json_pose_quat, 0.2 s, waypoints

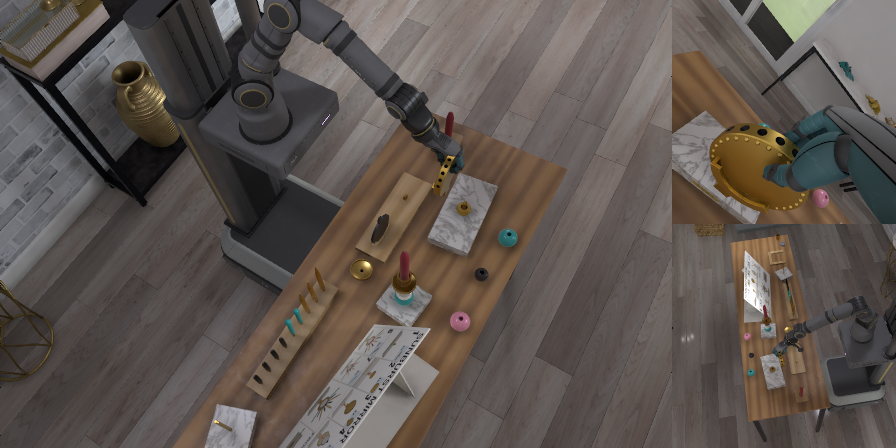R 560 87 957, 2 -1 -100, 100 8 2, 13, tips 14 31 105, 18 57 107, 3 57 107. Base. Camera 851 -629 2103, -33 34 -88, 83 55 -10
{"arm": {"position": [0.560, 0.087, 0.957], "rotation": [0.010, 0.679, 0.734, 0.004], "gripper": 0.013, "thumb": [0.014, 0.031, 0.105], "index": [0.018, 0.057, 0.107], "middle": [0.003, 0.057, 0.107]}, "base": [0.000, 0.000, 0.000]}

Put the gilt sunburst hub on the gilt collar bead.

{"arm": {"position": [0.605, 0.092, 0.960], "rotation": [0.016, 0.669, 0.743, 0.014], "gripper": 0.000, "thumb": [0.013, 0.043, 0.101], "index": [0.018, 0.052, 0.106], "middle": [0.004, 0.052, 0.105]}, "base": [0.000, 0.000, 0.001]}
